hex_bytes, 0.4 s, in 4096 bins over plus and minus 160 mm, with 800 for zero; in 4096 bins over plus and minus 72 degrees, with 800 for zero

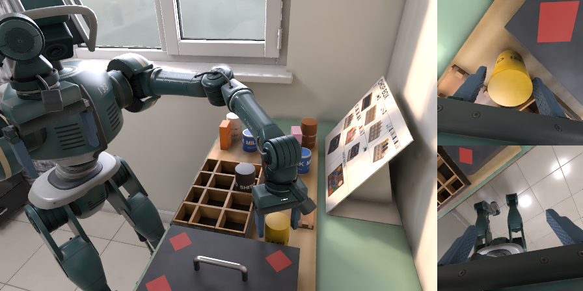R -299 296 465, 0 100 0, -60 0 -80, 110. L 108 546 500, 0 100 -1, -97 0 -24, 73. Base. Camera 638, -3 53 85, 100 5 0

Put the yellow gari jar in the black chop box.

8008008008008008000008007FA84180B7F77FF946800800800
